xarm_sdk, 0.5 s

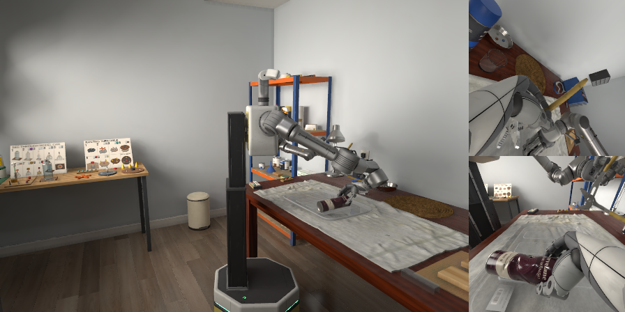R 501 -131 75, -57 -8 -82, -21 98 5, 56, tips 13 15 134, 25 86 135, 6 88 135, -11 88 131. L 569 87 278, 5 -100 0, -92 -4 40, 0, tips 19 -44 120, 19 -64 123, 7 -48 68, -11 -46 60. Base. Camera -145 -1745 660, 1 98 -19, 100 -2 -2
right.set_servo_cartesian([501.2, -130.8, 75.3, 176.7, -35.2, -166.1])
right.set_gripper_position(458)
right.move_thumb(12.7, 15.0, 134.1)
right.move_index(25.4, 86.1, 135.3)
right.move_middle(6.3, 88.2, 135.2)
right.move_ring(-11.1, 87.7, 131.2)
left.set_servo_cartesian([569.1, 87.4, 278.4, 90.4, -66.4, 2.4])
left.set_gripper_position(0)
left.move_thumb(18.8, -44.1, 120.4)
left.move_index(18.6, -64.4, 123.4)
left.move_middle(7.0, -48.4, 67.6)
left.move_ring(-10.7, -46.3, 60.3)
base.move(0.0, 0.0, 0.0)

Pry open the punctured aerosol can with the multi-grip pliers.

right.set_servo_cartesian([504.9, -126.9, 77.0, 176.4, -35.2, -187.4])
right.set_gripper_position(336)
right.move_thumb(18.5, 66.3, 115.5)
right.move_index(22.7, 56.0, 128.2)
right.move_middle(6.2, 70.2, 131.0)
right.move_ring(-11.0, 80.1, 130.4)
left.set_servo_cartesian([568.9, 87.2, 279.2, 90.4, -66.5, 2.4])
left.move_thumb(21.7, -73.0, 104.4)
left.move_index(25.6, -33.6, 101.9)
left.move_middle(7.0, -48.3, 68.0)
left.move_ring(-10.6, -45.5, 60.9)
